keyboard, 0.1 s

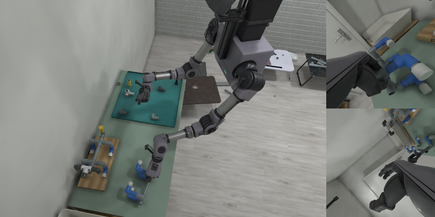R -102 1024 830, 11 -90 -43, -32 38 -87, 73, tips 15 3 124, 24 90 125, 5 91 125, -11 40 66, -27 38 60. L -37 1302 422, -3 100 0, 34 1 94, 18, tips 14 -29 123, 22 -62 125, 5 -63 125, -12 -43 56, -28 -40 51. Base. Camera 1428, 2 82 57, 100 -3 0

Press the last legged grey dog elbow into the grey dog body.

L> a1 r2 x15
